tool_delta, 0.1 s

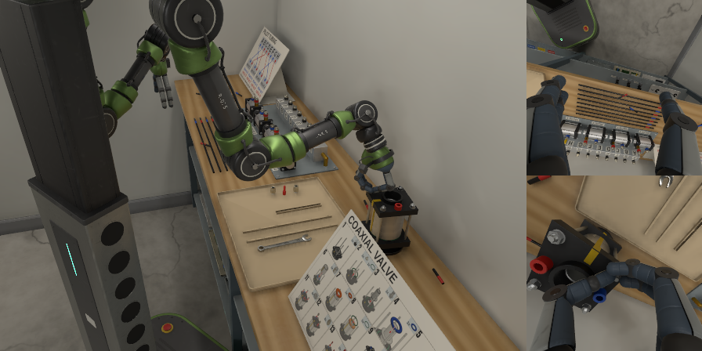R 322 751 1054, 0 100 0, -78 0 63, 0, tips 0 -7 129, 12 0 127, -12 14 131. L -361 644 1492, 0 100 0, -44 0 90, 126, tips 0 75 145, 12 -74 147, -12 -74 147. Base. Camera 1780, 0 55 83, 100 -1 0

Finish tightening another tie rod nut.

R499500500500501504500t500517487i500494496m500482490 L500500500 B500500500
